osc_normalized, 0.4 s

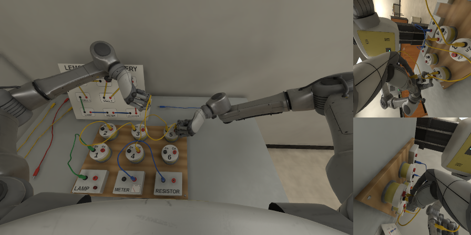R 444 20 96, 16 89 -42, -99 17 -1, 0, tips 18 40 122, 19 61 124, 7 49 68, -11 46 60. L 480 125 227, 11 -74 -67, 99 15 0, 0, tips 18 -41 122, 20 -63 124, 7 -49 68, -11 -47 60. Base. Camera 129 4 616, 59 2 -81, 4 -100 0

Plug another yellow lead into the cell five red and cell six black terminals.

[0.000, -0.001, -0.015, 0.000, 0.000, 0.000, 1.00, 0.006, -0.006, 0.006, 0.000, 0.005, 0.006, 0.000, 0.000, 0.000, 0.000, 0.000, 0.000, 0.000, 0.000, 0.000, 0.000, 0.000, 0.000, 0.99, 0.016, 0.005, 0.004, 0.000, 0.000, 0.000, 0.000, 0.000, 0.000, 0.000, 0.000, 0.000, 0.000, 0.000, 0.000]
